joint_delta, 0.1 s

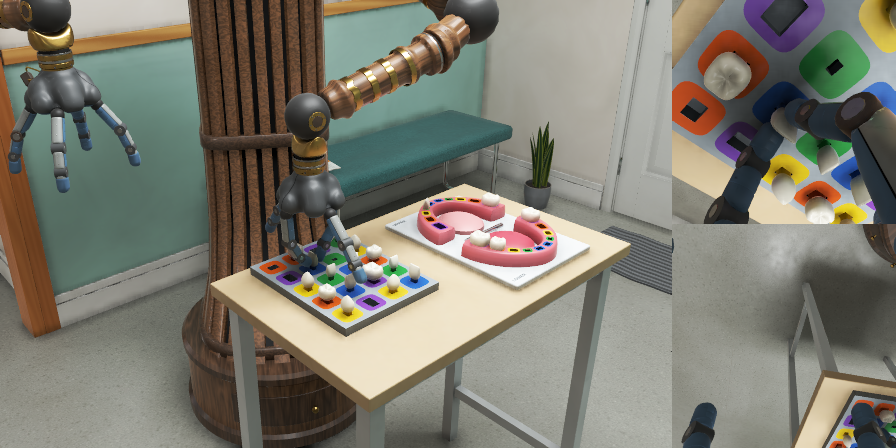R joints 74 77 -91 121 78 -96 -43, 557 -378 231, 0 0 -100, 0 100 0, 195, tips 0 -110 179, 109 0 179, 0 109 179, -109 0 179. L joints 28 75 -108 92 74 -73 11, 664 59 45, 0 0 -100, -54 84 0, 9, tips 0 15 178, 139 0 162, 0 -14 178, -140 0 163. Torso joints 410. Base. Camera 1859 -44 689, -89 11 -43, 13 99 -2

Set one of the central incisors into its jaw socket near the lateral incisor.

L500501501501501499500491t500491495i492500505m500514492r508500506 B500500500
